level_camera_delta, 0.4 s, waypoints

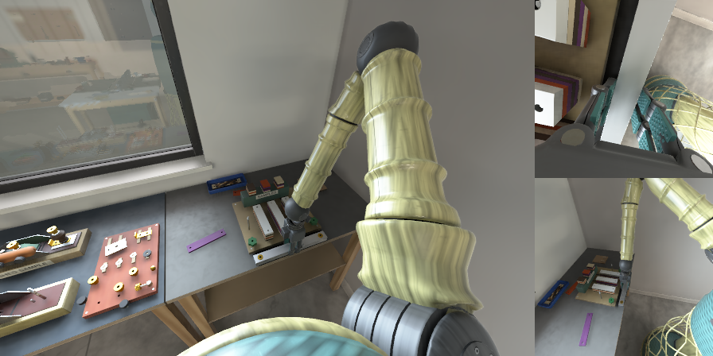R 103 752 466, 0 100 0, 36 0 -93, 36. Base. Camera 757, 0 63 77, 100 0 0

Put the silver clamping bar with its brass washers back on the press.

R500482501500500500490 B501500500
